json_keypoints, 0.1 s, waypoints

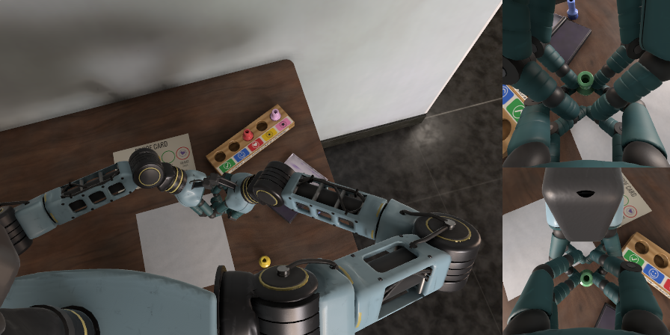R 341 -110 76, 15 56 -81, 97 -25 0, 9, tips 19 -12 131, 19 13 131, -19 14 129, -19 -13 129. L 342 -104 36, -16 -63 -76, -97 25 0, 21, tips 19 17 131, 19 -20 131, -19 -5 127, -19 6 127. Base. Camera 62 -232 998, 36 5 -93, -3 -100 -7
{"right": {"points": [323.1, -177.5, 174.0, 326.9, -106.4, 76.2, 354.7, -113.6, 76.4], "thumb": [18.6, -12.2, 131.2], "index": [18.6, 12.7, 131.1], "middle": [-18.6, 13.9, 128.8], "ring": [-18.6, -13.0, 128.9]}, "left": {"points": [360.8, -27.9, 126.5, 321.7, -98.9, 35.7, 361.5, -109.1, 35.8], "thumb": [18.5, 17.2, 130.7], "index": [18.6, -20.0, 131.4], "middle": [-18.6, -5.3, 126.7], "ring": [-18.6, 5.5, 126.6]}, "base": [0.0, 0.0, 0.000]}

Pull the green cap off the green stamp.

{"right": {"points": [322.7, -177.6, 174.9, 326.7, -106.8, 77.0, 354.5, -114.1, 77.1], "thumb": [18.6, -12.9, 131.1], "index": [18.6, 13.4, 131.1], "middle": [-18.6, -2.5, 121.5], "ring": [-18.6, 2.8, 121.9]}, "left": {"points": [360.5, -27.2, 126.0, 318.2, -98.3, 35.8, 365.5, -110.2, 36.1], "thumb": [18.5, 22.2, 130.8], "index": [18.6, -24.9, 131.5], "middle": [-18.6, -10.0, 126.9], "ring": [-18.6, 10.1, 126.7]}, "base": [0.4, 0.8, 0.000]}
